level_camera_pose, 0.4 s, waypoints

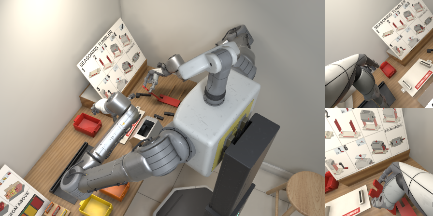R -89 1364 1175, -45 71 -54, -47 33 82, 29, tips 13 18 134, 17 78 135, 7 48 68, -11 47 60. L -254 1215 874, 0 100 0, 78 0 -63, 104, tips 9 10 133, 25 -112 135, 6 -113 135, -11 -113 131. Base. Camera 1499, 0 80 60, 100 0 0
R478841544455571446453533582029t500500500i500500500m500500500r500500500 L437804469500600500578500437104t500500500i500500500m500500500r500500500 B500500500

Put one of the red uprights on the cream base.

R467833534451542423423520560014t500518497i502482496m500499500r500499500 L436804469
